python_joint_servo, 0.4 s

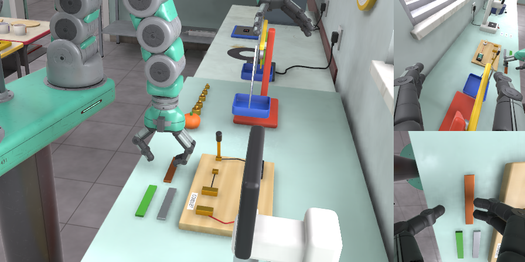R joints -25 9 -7 31 24 11 -2, 451 -5 21, 0 0 -100, 98 21 0, 48, tips 0 -34 132, 12 31 132, -12 31 132. L joints 13 7 27 20 7 23 -6, 623 356 283, 48 -65 -58, -82 -58 -2, 126, tips 0 75 145, 12 -74 147, -12 -74 147. Camera 843 -834 574, -32 83 -45, 93 38 5
right.servo_j([-0.432, 0.154, -0.120, 0.539, 0.420, 0.183, -0.037])
right.gripper.move(0.048)
right.move_thumb(0.000, -0.034, 0.132)
right.move_index(0.012, 0.031, 0.132)
right.move_middle(-0.012, 0.031, 0.132)
left.servo_j([0.228, 0.125, 0.463, 0.355, 0.117, 0.395, -0.103])
left.gripper.move(0.126)
left.move_thumb(0.000, 0.075, 0.145)
left.move_index(0.012, -0.074, 0.147)
left.move_middle(-0.012, -0.074, 0.147)

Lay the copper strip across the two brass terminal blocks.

right.servo_j([-0.420, 0.158, -0.124, 0.530, 0.417, 0.191, -0.035])
right.gripper.move(0.031)
right.move_thumb(0.000, -0.025, 0.130)
right.move_index(0.012, 0.022, 0.131)
right.move_middle(-0.012, 0.022, 0.131)
